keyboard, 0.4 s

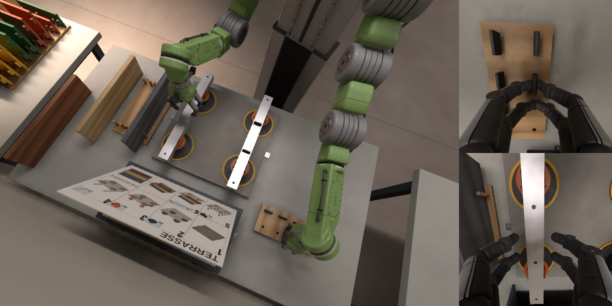R -123 740 448, 0 100 1, 93 0 -38, 52, tips 19 -34 146, 18 34 147, -18 34 146, -18 -34 146. L 274 851 -31, 0 100 -1, -39 -1 -92, 2, tips 19 7 146, 18 -11 146, -18 -4 145, -18 5 145. Base. Camera 1691, 5 94 33, 100 -6 0

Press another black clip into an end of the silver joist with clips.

L> r43 w1 x2
